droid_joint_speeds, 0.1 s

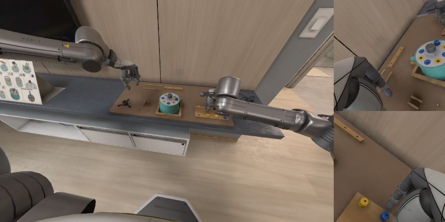R joints 62 53 -65 123 39 -86 83, 636 -146 39, 2 0 -100, 100 -3 2, 15, tips 15 28 134, 16 73 136, 7 47 80, -11 44 71. L joints 112 86 -110 127 83 -39 38, 596 260 169, 0 0 -100, -85 52 0, 19, tips 14 -26 134, 16 -75 135, 7 -47 80, -11 -43 72. Torso joints 540. Base. Head 9 45. Camera 134 13 480, 69 11 -71, 15 -99 0

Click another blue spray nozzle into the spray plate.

[0.00, 0.00, 0.00, 0.00, 0.00, 0.00, 0.00, 0.86, -0.002, 0.016, 0.008, -0.004, -0.035, -0.001, 0.000, 0.000, 0.000, 0.000, 0.000, 0.000, 0.00, 0.00, 0.00, 0.00, 0.00, 0.00, 0.00, 0.82, 0.000, 0.000, 0.000, 0.000, 0.000, 0.000, 0.000, 0.000, 0.000, 0.000, 0.000, 0.000, 0.000, 0.000, 0.000, 0.00, 0.00, 0.00]
